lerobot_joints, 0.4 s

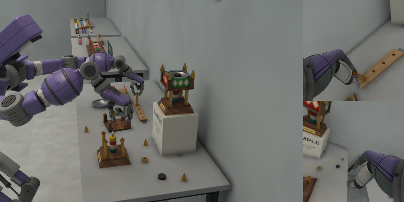R joints 129 30 -65 59 62 -83 27, 712 -221 285, 2 1 -100, 100 -5 2, 26, tips 15 19 125, 15 76 126, 6 44 75, -10 41 65. L joints 115 55 -76 49 78 -56 7, 669 503 98, 0 0 -100, -98 -21 0, 6, tips 15 -30 124, 16 -60 125, 7 -44 73, -10 -40 65. Torso joints 341. Base. Camera 929 -1289 833, -9 91 -40, 99 11 2
{"right_j1.pos": 128.9, "right_j2.pos": 30.2, "right_j3.pos": -64.6, "right_j4.pos": 58.9, "right_j5.pos": 61.9, "right_j6.pos": -83.2, "right_j7.pos": 26.9, "right_grip.pos": 27, "right_thumb_x.pos": 15.3, "right_thumb_y.pos": 18.8, "right_thumb_z.pos": 124.5, "right_index_x.pos": 14.6, "right_index_y.pos": 75.6, "right_index_z.pos": 125.7, "right_middle_x.pos": 6.0, "right_middle_y.pos": 43.6, "right_middle_z.pos": 74.5, "right_ring_x.pos": -10.1, "right_ring_y.pos": 40.6, "right_ring_z.pos": 65.5, "left_j1.pos": 114.5, "left_j2.pos": 55.3, "left_j3.pos": -76.3, "left_j4.pos": 49.3, "left_j5.pos": 78.1, "left_j6.pos": -55.8, "left_j7.pos": 6.6, "left_grip.pos": 7, "left_thumb_x.pos": 15.3, "left_thumb_y.pos": -30.3, "left_thumb_z.pos": 124.4, "left_index_x.pos": 15.7, "left_index_y.pos": -59.8, "left_index_z.pos": 125.4, "left_middle_x.pos": 6.7, "left_middle_y.pos": -43.7, "left_middle_z.pos": 72.9, "left_ring_x.pos": -9.9, "left_ring_y.pos": -40.5, "left_ring_z.pos": 64.7, "t1.pos": 341.3, "forward.pos": 0.0, "left.pos": 0.0, "turn_left.pos": 0.0}

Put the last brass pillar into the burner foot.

{"right_j1.pos": 128.9, "right_j2.pos": 30.3, "right_j3.pos": -64.5, "right_j4.pos": 59.0, "right_j5.pos": 61.9, "right_j6.pos": -83.2, "right_j7.pos": 26.9, "right_grip.pos": 27, "right_thumb_x.pos": 15.4, "right_thumb_y.pos": 18.4, "right_thumb_z.pos": 124.5, "right_index_x.pos": 14.5, "right_index_y.pos": 75.2, "right_index_z.pos": 125.7, "right_middle_x.pos": 5.7, "right_middle_y.pos": 43.1, "right_middle_z.pos": 74.5, "right_ring_x.pos": -10.1, "right_ring_y.pos": 40.5, "right_ring_z.pos": 64.9, "left_j1.pos": 118.5, "left_j2.pos": 56.1, "left_j3.pos": -75.9, "left_j4.pos": 54.7, "left_j5.pos": 75.1, "left_j6.pos": -61.2, "left_j7.pos": 11.3, "left_grip.pos": 0, "left_thumb_x.pos": 17.3, "left_thumb_y.pos": -51.1, "left_thumb_z.pos": 117.6, "left_index_x.pos": 18.7, "left_index_y.pos": -41.1, "left_index_z.pos": 117.8, "left_middle_x.pos": 6.7, "left_middle_y.pos": -43.7, "left_middle_z.pos": 68.8, "left_ring_x.pos": -9.9, "left_ring_y.pos": -40.5, "left_ring_z.pos": 60.5, "t1.pos": 341.3, "forward.pos": 0.0, "left.pos": 0.1, "turn_left.pos": 0.0}
